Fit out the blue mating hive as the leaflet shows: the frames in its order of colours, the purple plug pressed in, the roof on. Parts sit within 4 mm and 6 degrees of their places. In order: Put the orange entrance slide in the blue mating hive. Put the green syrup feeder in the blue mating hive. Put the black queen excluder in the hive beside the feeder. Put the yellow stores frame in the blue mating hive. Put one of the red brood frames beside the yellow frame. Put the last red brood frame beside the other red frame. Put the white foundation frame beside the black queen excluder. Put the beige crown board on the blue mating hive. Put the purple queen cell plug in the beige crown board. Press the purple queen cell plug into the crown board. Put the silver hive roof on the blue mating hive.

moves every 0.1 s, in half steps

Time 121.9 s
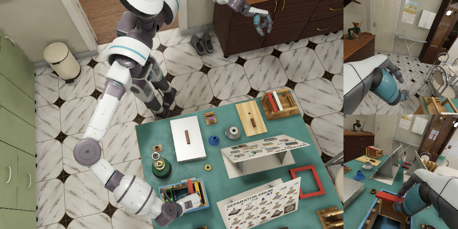C567 R506867289505596528598490515000t531543654i531578658m508543595e391779326 L623832524530572437409502459006t529464654i530419655m507457595e517816640

R500546500
R498546501497500499500
R500540500497500499500
R500530500
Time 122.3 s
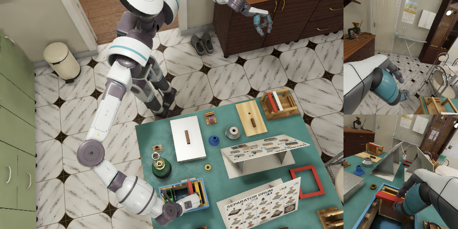C567 R506877289506596527598489516000t531543654i531578658m508543595e394779325 L623832523530572437409502459006t529464654i530419655m507457595e517816640

R500520500
R498516501
R499510503
R499506503
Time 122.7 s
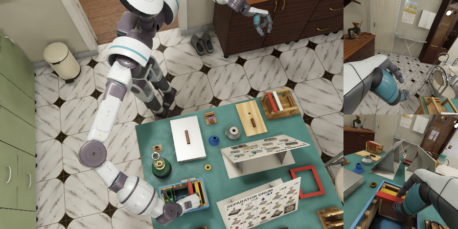C567 R506881289506596526598489516000t531543654i531578658m508543595e396780325 L623832524530572437409502459006t529464654i530419655m507457595e517816640

R499502503
R499502503
R498502501
R500504500503500501500
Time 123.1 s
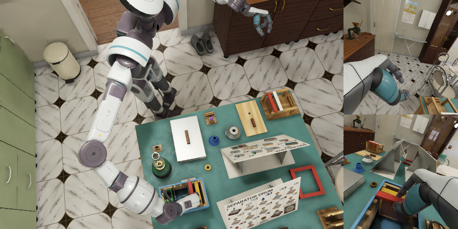C567 R506882289506596526598489516000t531543654i531578658m508543595e396780325 L623832524530572437409502459006t529464654i530419655m507457595e517816640

R501504497506500501500
R501504497506500501500
R502508499
R500514500503500501500
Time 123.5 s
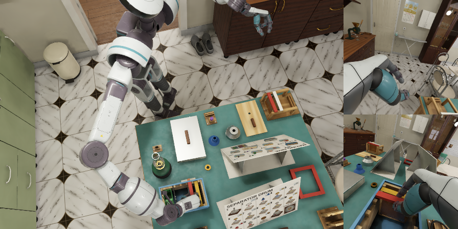C567 R506883289506595529598489515000t531543654i531578658m508543595e398780324 L623832523530572437409502459006t529464654i530419655m507457595e517816640

R499516498503500501500
R501514497503500501500
R501510497503500501500
hold
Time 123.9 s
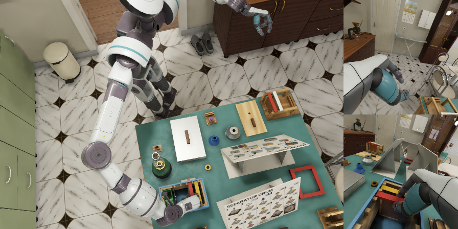C567 R506886289506595531598489515000t531543654i531578658m508543595e400781323 L623832524530572437409502459006t529464654i530419655m507457595e517816640

hold
hold
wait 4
Rt503487499i498509500
Rt506486498
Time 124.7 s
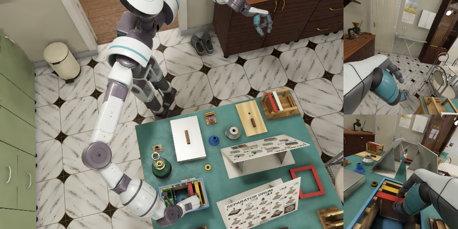C567 R506886289506595531598489515000t531543653i531579658m508543595e400781323 L623832524530572437409502459006t529464654i530419655m507457595e517816640

R500498500t508486498i498508500
Rt501494500
Rt497502501i499506500
Rt495505502i498506500
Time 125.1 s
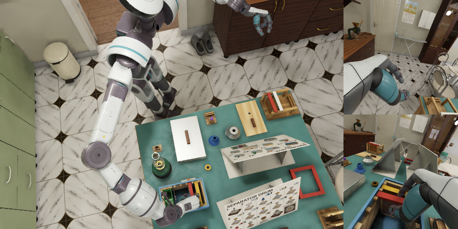C567 R505886289506595531598489515012t536530652i529582658m508543595e400781323 L623832524530572437409502459006t529464654i530419655m507457595e517816640

Rt497505501i498507500
hold
R502502499i498508500
hold
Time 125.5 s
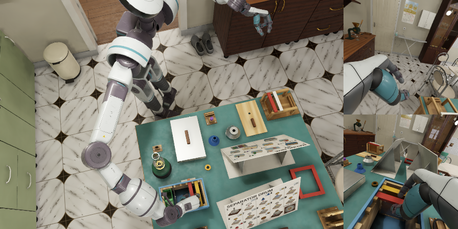C567 R505885289506595531598489515007t532535653i527583657m508543595e400781323 L623832524530572437409502459006t529464654i530419655m507457595e517816640

hold
Ri498507500
hold
R504496499i498507499
R504484499i498508499
R504464502
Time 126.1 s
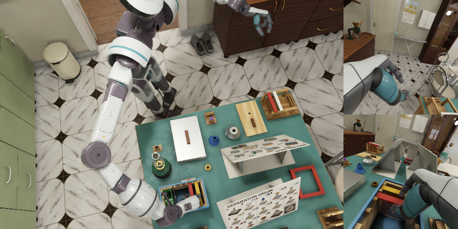C567 R505885289506595531598489515009t532535653i525586655m508543595e400781324 L623832524530572437409502459006t529464654i530419655m507457595e517816640

R500444507i498505500
R493430522t499501500
R487424545t498501500
R487426569501500502500
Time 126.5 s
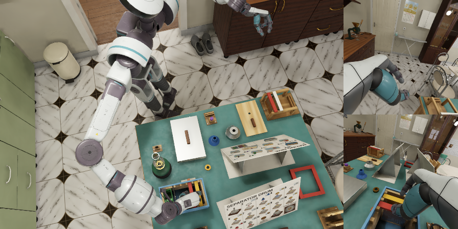C567 R505874292505595531598490515012t532535653i523592654m508543595e390778326 L623832523530572437409502459006t529464654i530419655m507457595e517816640

R494434587t498500500
R509446598501498502500
R522458604e469498514
R535468605501498502500e486502507
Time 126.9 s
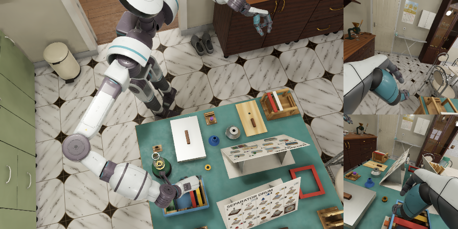C567 R505861309504595531598491515011t530536653i523592654m508543595e380776331 L623832524530572437409502459006t529464654i530419655m507457595e517816640

R544476603504498502500e500504500
R550484602
R557488599503498501500
R559500598
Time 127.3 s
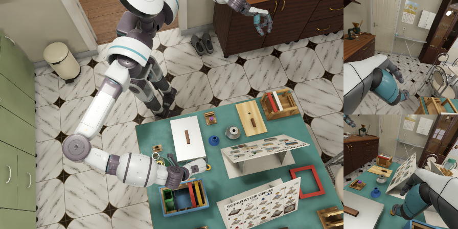C567 R514856330503595532598492516011t530536653i523592654m508543595e382776330 L623832524530572437409503459006t529464654i530419655m507457595e517815640

R567500595501498502500
R572504591
R575506589
R576508586501498502500
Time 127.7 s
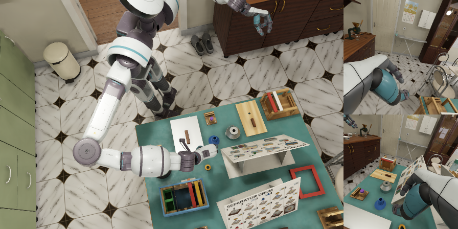C567 R530857351501595532598494517011t530536653i523592654m508543595e394778325 L623832524530572437409502459006t529464654i530419655m507457595e517816640

R577508585
R578512583
R581516580500500500500e595514484
R583514579e605508487
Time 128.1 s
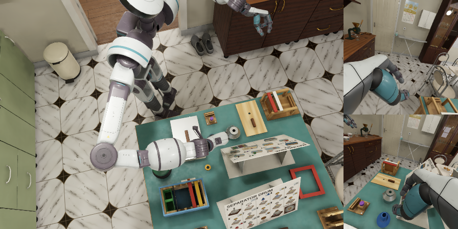C567 R546860368499595532598495518011t530536653i523592654m508543595e412781321 L623832523530572437409502459006t529464654i530419655m507457595e517816640

R586514577500498500500
R584518574
R587518571
R590516569500500500500
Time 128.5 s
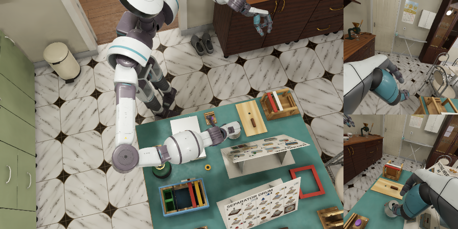C567 R563863383498595533598496519011t530536653i523592654m508543595e435784319 L623832523530572437409502459006t529464654i530419655m507457595e517816640

R591518566e617512512
R593516565500500500500e616510518
R594516564500500500500e613512525
R597516560e611514531
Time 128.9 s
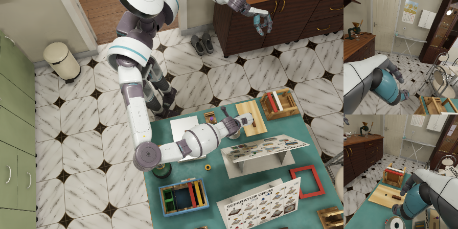C567 R580866395497594533598497519011t530536653i523592654m508543595e458786323 L623832523530572437409502459006t529464654i530419655m507457595e517816640

R597516557500500500500e610514537
R598518555e607516541
R601516552500500500500e605518547
R603514548e603516551
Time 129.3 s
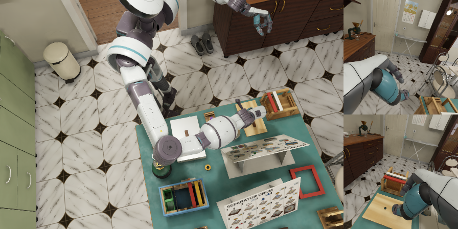C567 R599869407496594533598497520011t530536653i523592654m508543595e481790331 L623832523530572437409502459006t529464654i530419655m507457595e517816640

R606510546499500498500
R606512542497500499500
R605508537
R598504530499500498500
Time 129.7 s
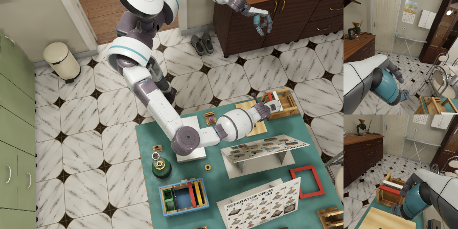C567 R623871418494594533598499521011t530536653i523592654m508543595e500793343 L623832524530572437409503459006t529464654i530419655m507457595e517815640

R583506523e565514557
R566504515e551508547
R549500508499500498500e535502534
R527502504
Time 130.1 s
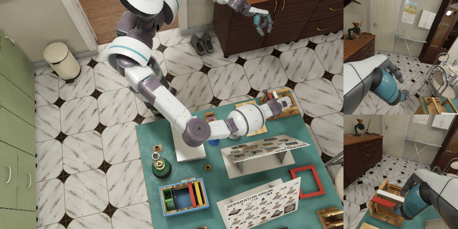C567 R638872422494594533598499521011t530536653i523592654m508543595e512796353 L623832524530572437409503459006t529464654i530419655m507457595e517815640

R512502499
hold
hold
hold
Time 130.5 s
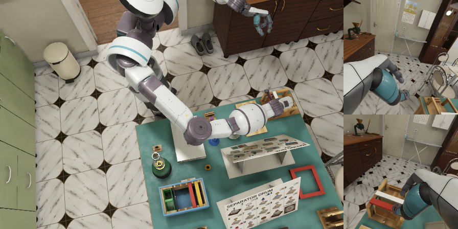C567 R639872422494594533598498521011t530536653i523592654m508543595e513796354 L623832523530572437409502459006t529464654i530419655m507457595e517815640

hold
hold
hold
R501500502
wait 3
Rt500501500i506497499
Ri506489500
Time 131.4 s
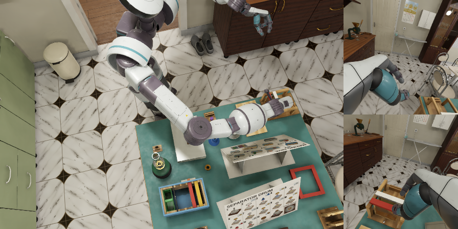C567 R639872422495594533598498521011t530536653i524591654m508543595e513796354 L623832524530572437409502459006t529464654i530419655m507457595e517815640

Ri505489500
Ri502491500
Ri501496500
hold
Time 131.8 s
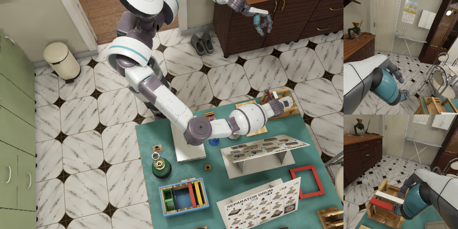C567 R639872422495594533598498521004t530537653i530579654m508543595e513796354 L623832524530572437409502459006t529464654i530419655m507457595e517815640

hold
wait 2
R499510506
R497520514
R494536526
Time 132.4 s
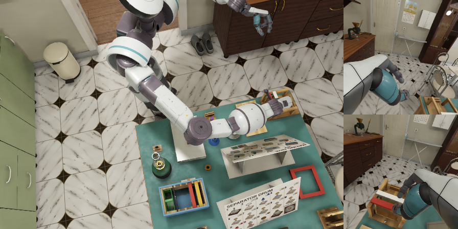C567 R639874424495594533598498521004t530537653i530579654m508543595e513797354 L623832523530572437409502459006t529464654i530419655m507457595e517815640

R493544532
R491550533
R492548527
R494540516501500497500e503512508
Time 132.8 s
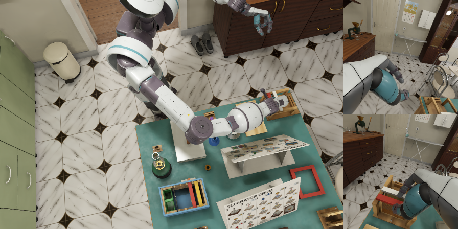C567 R637884430495594533598498521004t530537653i530579654m508543595e515802357 L623832524530572437409502459006t529464654i530419655m507457595e517816640

R495534506e501510504
R493524497e497508499
R491520497e496510498
R491518497i500498500e496506498
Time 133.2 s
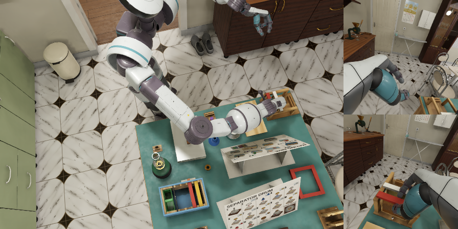C567 R636888430496594533598497521004t530537653i530580655m508543595e514803357 L623832524530572437409502459006t529464654i530419655m507457595e517815640

Re499502498
hold
hold
Ri500501500
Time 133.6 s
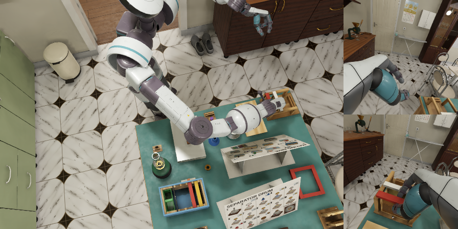C567 R636889430496594533598497521003t530537653i530578655m508543595e514804357 L623832524530572437409502459006t529464654i530419655m507457595e517816640

Rt499505500i500491500
hold
R500500500
Rt500507500i500491499
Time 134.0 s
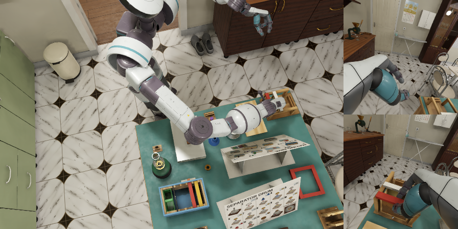C567 R636889430496594533598497521001t529538654i530574656m508543595e514804357 L623832524530572437409502459006t529464654i530419655m507457595e517815640

Rt500511499
Rt500514498i500490498
Rt499517496i500488497
Rt501518494
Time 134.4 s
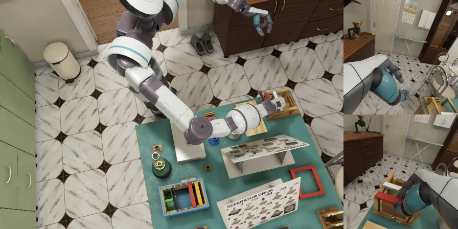C567 R636889430496594533598497521000t529540655i531575657m508543595e514803357 L623832523530572437409502459006t529464654i530419655m507457595e517816640

Rt502516494
hold
R501504502498500501500
hold
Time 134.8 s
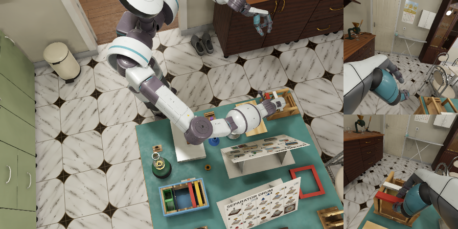C567 R636889430495594533598497521000t530541654i531575657m508543595e514803357 L623832523530572437409502459006t529464654i530419655m507457595e517816640

hold
R500494500
R500484500
R500470500
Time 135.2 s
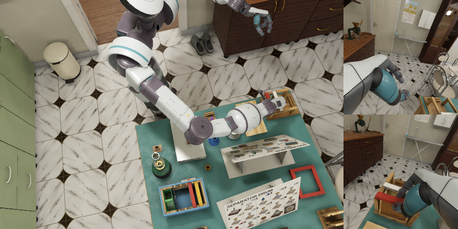C567 R636888430495594533598498521000t530541654i531576658m508543595e514803357 L623832524530572437409502459006t529464654i530419655m507457595e517816640

R500462500
R498450501
R499442503
R503430501
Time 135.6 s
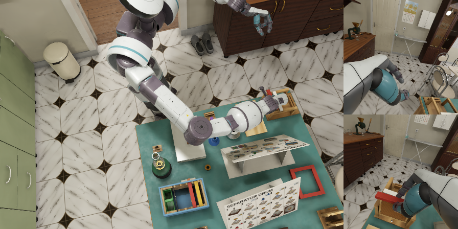C567 R636878430496594533598497521000t530541654i531576658m508543595e514798355 L623832523530572437409502459006t529464654i530419655m507457595e517815640

R500432500e497462488
R500434500e497462488
R500440500e496466491
R500452500e498476494
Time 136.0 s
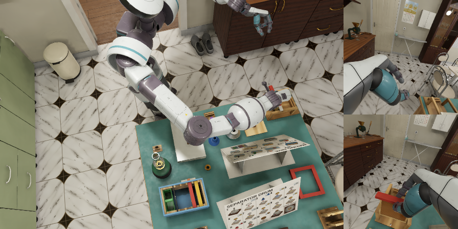C567 R636864430496594533598497521000t530541654i531576658m508543595e513791352 L623832524530572437409502459006t529464654i530419655m507457595e517815640

R500466500e498482497
R500484500
hold
hold
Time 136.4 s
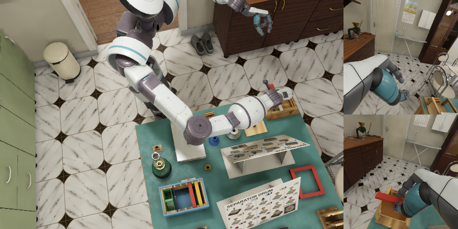C567 R636860430495594533598498521000t530541654i531576658m508543595e513788352 L623832524530572437409502459006t529464654i530419655m507457595e517815640

hold
hold
R488498496
R473498492
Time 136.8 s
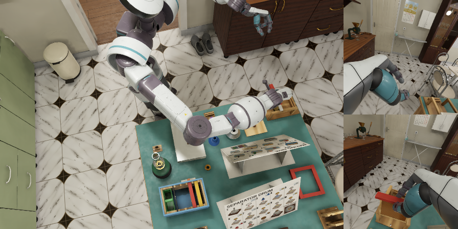C567 R635860430495594533598498521000t530541654i531576658m508543595e512788351 L623832524530572437409502459006t529464654i530419655m507457595e517815640

R451498485502500499500
R434496477
R414496469e432484442
R400492464500500500500e420480439
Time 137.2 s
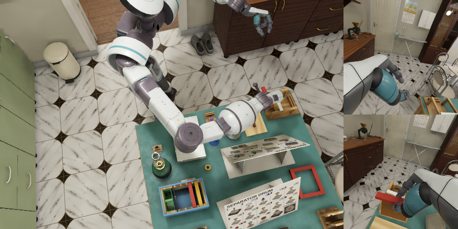C567 R620860425496594533598497520000t530541654i531576658m508543595e502787343 L623832523530572437409502459006t529464654i530419655m507457595e517815640

R394492458e408484436
R392490455502500499500e402488441
R394490451
R396488447
